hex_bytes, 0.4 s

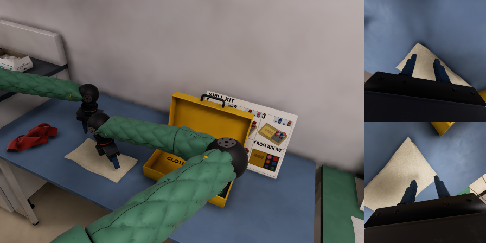R -241 798 730, 15 99 2, 57 -7 -82, 44. L -390 799 922, -8 100 -4, 100 8 -1, 44. Base. Camera 1634, 4 61 79, 100 -6 0

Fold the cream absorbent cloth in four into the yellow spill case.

56D6606FC95E86C40A98F6A8A4074C76481BBF4990800800800
